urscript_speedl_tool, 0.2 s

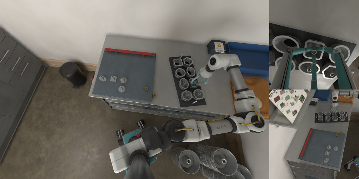R 492 871 398, -1 100 -2, -19 -2 -98, 14, tips 0 -14 199, 11 7 199, -11 7 199. Base. Camera 913, -1 93 36, 100 1 0

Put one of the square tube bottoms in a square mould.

speedl(in_tool([0.000, 0.000, 0.000, 0.00, 0.00, 0.00]), a=5)
rq_move(232)
set_thumb([0.000, -0.020, 0.005])
set_index([0.032, 0.021, 0.010])
set_middle([-0.027, 0.020, 0.011])
set_base([0.000, 0.000, 0.00])
